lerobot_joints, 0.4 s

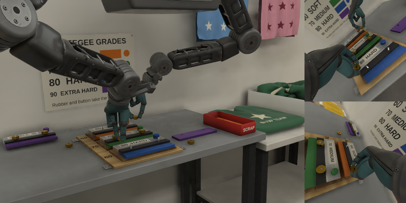R joints 4 46 -67 124 1 -49 33, 258 -60 929, 0 -1 -100, 70 71 -1, 16, tips 15 31 124, 24 62 125, 6 61 126, -10 43 56. L joints -48 44 -52 129 -57 -54 73, 68 114 929, 0 1 -100, -97 25 0, 16, tips 15 -31 124, 24 -63 126, 7 -62 125, -10 -43 56. Torso joints 575. Base. Camera -773 578 1236, 80 -56 -21, -58 -82 -3
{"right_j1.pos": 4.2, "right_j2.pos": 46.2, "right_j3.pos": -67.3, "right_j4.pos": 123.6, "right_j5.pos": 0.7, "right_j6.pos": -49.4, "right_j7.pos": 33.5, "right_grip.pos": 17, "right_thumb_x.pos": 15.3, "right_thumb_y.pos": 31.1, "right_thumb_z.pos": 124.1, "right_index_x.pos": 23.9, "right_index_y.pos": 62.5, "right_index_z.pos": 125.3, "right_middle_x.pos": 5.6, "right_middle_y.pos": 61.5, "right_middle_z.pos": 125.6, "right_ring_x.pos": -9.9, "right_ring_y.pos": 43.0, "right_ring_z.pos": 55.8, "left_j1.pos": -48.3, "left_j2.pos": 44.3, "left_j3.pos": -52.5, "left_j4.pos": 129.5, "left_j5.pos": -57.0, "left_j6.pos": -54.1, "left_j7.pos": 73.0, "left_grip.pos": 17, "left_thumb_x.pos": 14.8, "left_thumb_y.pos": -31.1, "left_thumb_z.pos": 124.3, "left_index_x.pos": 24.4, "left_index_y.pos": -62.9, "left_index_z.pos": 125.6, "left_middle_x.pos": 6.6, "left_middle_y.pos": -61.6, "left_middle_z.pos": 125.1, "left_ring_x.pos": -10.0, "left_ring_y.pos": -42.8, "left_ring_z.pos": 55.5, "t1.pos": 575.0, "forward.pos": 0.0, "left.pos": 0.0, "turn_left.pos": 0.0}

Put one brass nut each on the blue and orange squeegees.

{"right_j1.pos": 13.5, "right_j2.pos": 43.1, "right_j3.pos": -71.7, "right_j4.pos": 117.7, "right_j5.pos": 13.1, "right_j6.pos": -45.3, "right_j7.pos": 20.8, "right_grip.pos": 1, "right_thumb_x.pos": 16.3, "right_thumb_y.pos": 47.1, "right_thumb_z.pos": 119.1, "right_index_x.pos": 22.3, "right_index_y.pos": 53.8, "right_index_z.pos": 122.5, "right_middle_x.pos": 5.5, "right_middle_y.pos": 53.1, "right_middle_z.pos": 122.3, "right_ring_x.pos": -9.9, "right_ring_y.pos": 42.5, "right_ring_z.pos": 56.0, "left_j1.pos": -47.4, "left_j2.pos": 38.9, "left_j3.pos": -54.7, "left_j4.pos": 126.1, "left_j5.pos": -59.1, "left_j6.pos": -54.1, "left_j7.pos": 71.7, "left_grip.pos": 2, "left_thumb_x.pos": 16.9, "left_thumb_y.pos": -46.1, "left_thumb_z.pos": 120.2, "left_index_x.pos": 22.8, "left_index_y.pos": -54.2, "left_index_z.pos": 122.8, "left_middle_x.pos": 6.3, "left_middle_y.pos": -56.7, "left_middle_z.pos": 123.3, "left_ring_x.pos": -9.9, "left_ring_y.pos": -42.8, "left_ring_z.pos": 55.4, "t1.pos": 575.1, "forward.pos": 0.0, "left.pos": 0.0, "turn_left.pos": 0.0}
